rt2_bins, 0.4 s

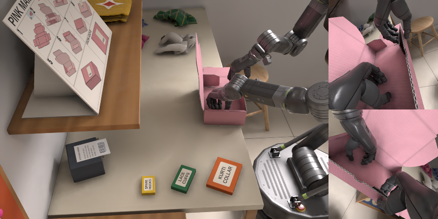R 401 -68 854, -5 1 -100, 99 -14 -5, 12, tips 15 32 124, 21 58 125, 4 60 125, -12 55 122, -27 57 109. L 497 48 817, 0 0 -100, -31 95 0, 28, tips 16 -24 124, 21 -65 124, 4 -67 124, -13 -70 122, -27 -71 109. Base. Camera 784 1086 1750, -4 -75 -66, -100 7 -2

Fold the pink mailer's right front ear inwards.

0 129 126 139 126 123 126 216 128 124 128 128 131 128 128 129 128 128 131 128 128 130 128 128 128 128 128 128 128 222 128 127 127 128 128 128 128 128 128 128 128 128 128 128 128 128 128 128
